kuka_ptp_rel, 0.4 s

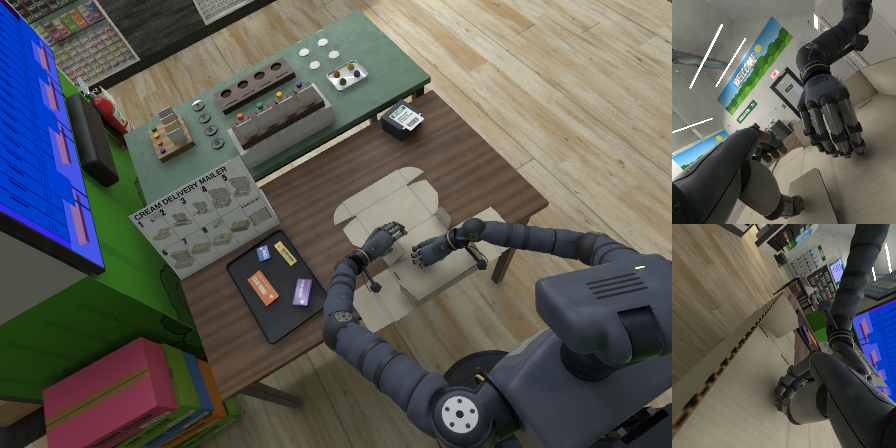R joints 30 26 -52 90 66 -43 -62, 517 -6 818, 37 19 -91, 1 98 20, 0, tips 13 41 124, 21 54 125, 4 56 126, -13 56 122, -28 58 110. L joints 73 22 -124 52 32 50 42, 610 33 862, 20 -60 -78, -8 78 -62, 63, tips 15 -8 125, 21 -86 125, 4 -86 125, -13 -87 122, -27 -89 109. Torso joints 749. Base. Camera 67 301 2111, 50 -9 -86, -49 -85 -19

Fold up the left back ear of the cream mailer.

R: PTP_REL {A1 -0.02, A2 0.02, A3 -0.01, A4 0.08, A5 -0.07, A6 0.01, A7 0.07}
R: GRIP(14.2)
R: SET_thumb({thumb_x 1.2, thumb_y -2.6, thumb_z -0.1})
L: PTP_REL {A1 -0.23, A2 -0.04, A3 0.30, A4 -0.08, A5 -0.26, A6 -0.09, A7 0.00}
L: GRIP(63.9)
L: SET_thumb({thumb_x -0.3, thumb_y 1.1, thumb_z -0.6})
